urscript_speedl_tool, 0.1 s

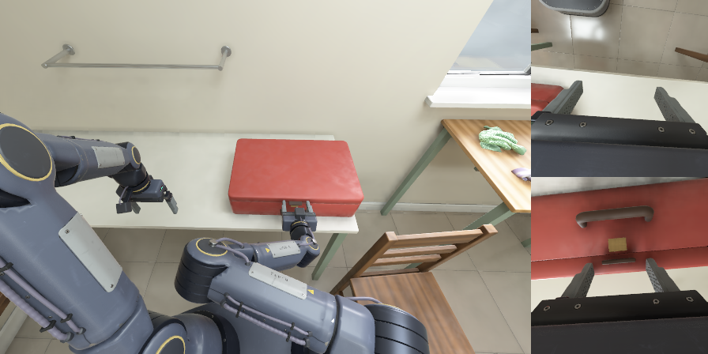R 114 698 449, 2 36 93, -100 0 2, 78. L -339 591 362, 0 100 0, -100 0 1, 108. Base. Head 0 50. Camera 821, 0 77 64, 100 0 0

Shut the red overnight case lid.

speedl(in_tool([0.001, 0.000, -0.090, -0.04, 0.16, -0.02]), a=5) # right
rq_move(65) # right
speedl(in_tool([0.000, 0.000, 0.000, 0.00, 0.00, 0.00]), a=5) # left
rq_move(4) # left
set_base([0.000, 0.000, 0.00])
set_head([0.00, 0.00])
